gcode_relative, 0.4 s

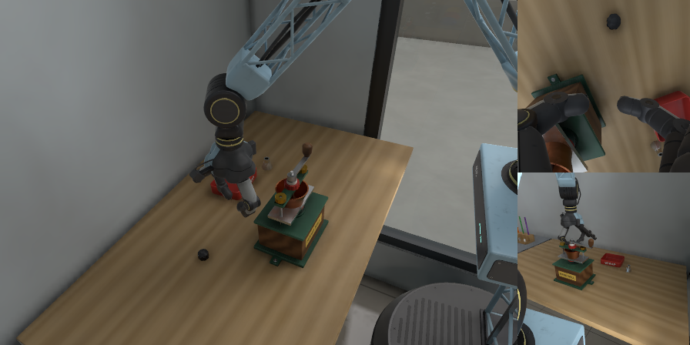R 697 188 139, 4 1 -100, 86 -50 3, 33, tips 0 -30 157, 30 124 158, 0 27 160, -30 125 157. Camera 366 763 767, 32 -70 -63, -93 -37 -6

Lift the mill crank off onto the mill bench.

G91 G1 X-34.1 Y-39.2 Z34.7 A0.2 B0.8 C-16.3 S33.6
M100 (index) 0.0 -1.0 0.1
